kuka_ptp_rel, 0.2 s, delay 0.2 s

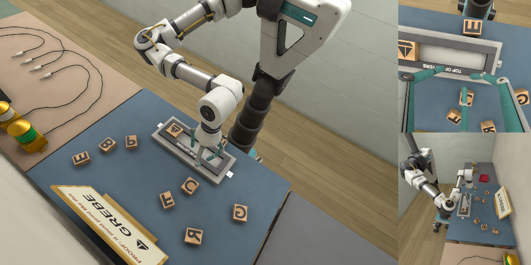R joints 61 25 -81 122 65 -100 17, 422 15 76, 0 0 -100, 25 97 0, 60, tips 0 -65 200, 19 11 200, -19 11 200. Torso joints 445. Base. Camera 760 207 779, -48 -32 -81, -68 73 11

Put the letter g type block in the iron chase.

PTP_REL {A1 1.68, A2 -2.62, A3 -1.72, A4 -1.89, A5 1.13, A6 1.53, A7 -13.66}
